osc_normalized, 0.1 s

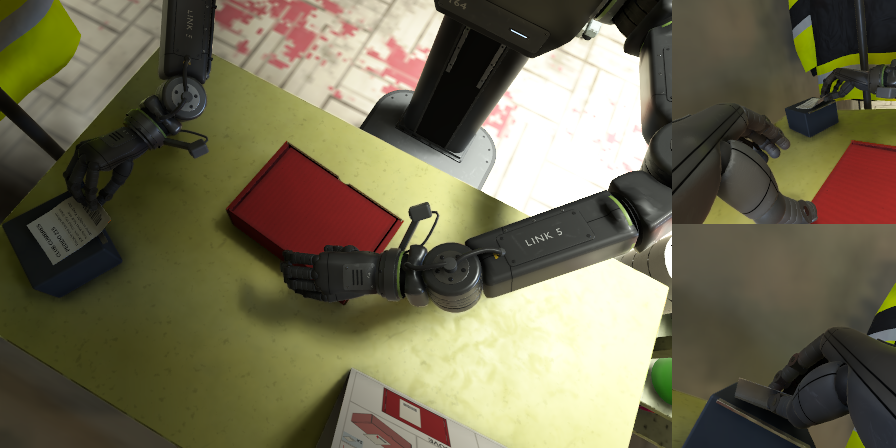R 729 -363 107, 80 1 -60, 58 -27 76, 0, tips 13 35 103, 18 43 105, 3 46 105, -11 49 102, -23 42 92. L 635 -48 135, -11 -62 -78, -71 60 -37, 52, tips 13 -6 104, 18 -72 105, 3 -71 106, -10 -73 102, -23 -74 92. Base. Camera 785 29 730, -33 -11 -94, -51 86 8

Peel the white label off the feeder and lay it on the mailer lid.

[-0.059, 0.079, 0.068, 0.001, 0.000, 0.041, 1.00, 0.000, -0.006, 0.002, 0.000, 0.000, 0.000, 0.000, 0.000, 0.000, 0.000, 0.000, 0.000, 0.000, 0.000, 0.000, 0.000, 0.000, 0.000, 0.000, 0.000, 0.000, -0.31, 0.000, 0.000, 0.000, 0.000, 0.000, 0.000, 0.000, 0.000, 0.000, 0.000, 0.000, 0.000, 0.000, 0.000, 0.000, 0.000, 0.000, 0.000]
